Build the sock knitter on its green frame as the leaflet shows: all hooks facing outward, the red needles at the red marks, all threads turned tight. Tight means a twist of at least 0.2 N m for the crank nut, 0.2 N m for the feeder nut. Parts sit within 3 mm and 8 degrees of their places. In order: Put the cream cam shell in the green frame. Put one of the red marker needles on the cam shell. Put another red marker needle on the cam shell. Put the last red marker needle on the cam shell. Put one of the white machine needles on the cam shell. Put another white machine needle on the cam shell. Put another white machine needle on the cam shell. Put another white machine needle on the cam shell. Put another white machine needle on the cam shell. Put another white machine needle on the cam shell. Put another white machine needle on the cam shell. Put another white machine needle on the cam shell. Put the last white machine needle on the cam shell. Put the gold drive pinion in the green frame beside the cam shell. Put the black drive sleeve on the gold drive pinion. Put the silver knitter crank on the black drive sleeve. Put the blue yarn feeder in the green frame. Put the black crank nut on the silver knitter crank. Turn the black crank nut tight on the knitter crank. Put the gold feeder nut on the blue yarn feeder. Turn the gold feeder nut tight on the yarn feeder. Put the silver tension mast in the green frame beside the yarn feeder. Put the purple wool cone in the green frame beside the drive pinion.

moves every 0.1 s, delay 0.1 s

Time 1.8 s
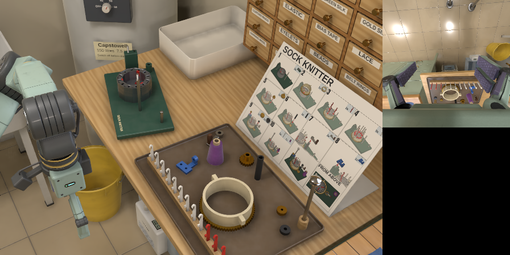C543 R445686385500600500453500588120e404661457

hold
B504500500
B513501500
B527502500
B540504500
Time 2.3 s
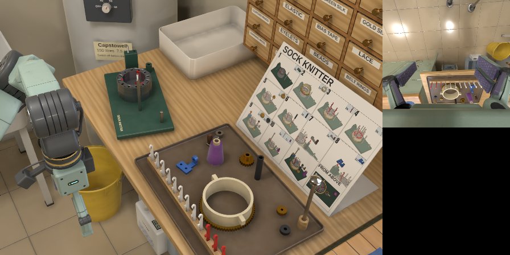C543 R449685388500600500453500588120e408661459

B550504500
B558505500
B562505500
B563505500
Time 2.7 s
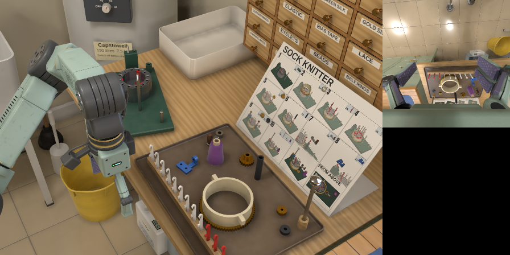C543 R470686401500600500453500588120e428661472

B562505500
B556505499
B549504499
B537503500
